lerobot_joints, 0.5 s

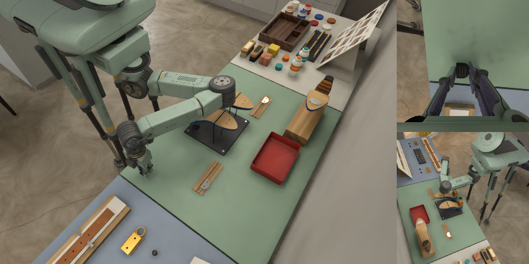R joints -21 99 80 137 76 90 147, 436 -241 850, 0 1 -100, 100 9 0, 28. Torso joints 606. Base. Camera 868 -477 1732, -34 47 -82, 82 58 0
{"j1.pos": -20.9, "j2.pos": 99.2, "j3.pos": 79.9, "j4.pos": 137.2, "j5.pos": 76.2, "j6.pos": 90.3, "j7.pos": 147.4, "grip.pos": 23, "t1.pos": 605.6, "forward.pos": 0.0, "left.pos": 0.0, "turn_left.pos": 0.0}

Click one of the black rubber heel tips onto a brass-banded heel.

{"j1.pos": -20.9, "j2.pos": 99.1, "j3.pos": 79.9, "j4.pos": 137.3, "j5.pos": 76.3, "j6.pos": 90.3, "j7.pos": 147.4, "grip.pos": 15, "t1.pos": 605.6, "forward.pos": -32.4, "left.pos": 74.8, "turn_left.pos": 0.0}
